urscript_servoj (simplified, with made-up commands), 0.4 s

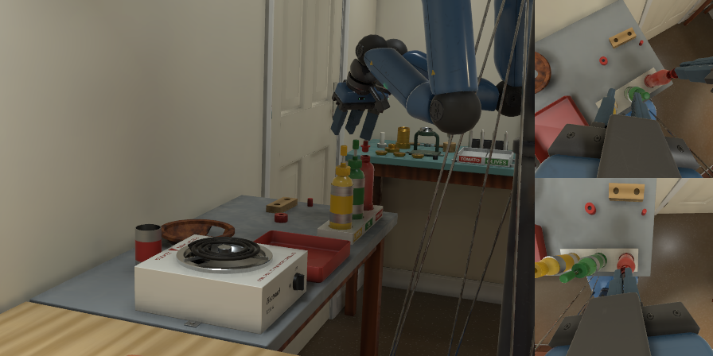R joints -25 -12 127 -1 -100 1, 374 -80 232, 24 10 -97, 41 -91 1, 7. L joints -28 -22 137 0 -85 1, 357 70 267, 45 -23 -87, -45 -89 0, 32. Torso joints 845. Base. Camera -582 1660 521, 58 -79 -21, -80 -60 2
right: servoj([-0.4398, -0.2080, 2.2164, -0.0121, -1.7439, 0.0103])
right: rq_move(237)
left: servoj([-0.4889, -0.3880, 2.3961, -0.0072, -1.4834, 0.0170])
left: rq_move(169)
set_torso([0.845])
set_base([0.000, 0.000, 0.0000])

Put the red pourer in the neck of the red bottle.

right: servoj([-0.4318, -0.2078, 2.2014, -0.0100, -1.7294, 0.0029])
right: rq_move(255)
set_base([0.000, 0.000, -0.0001])
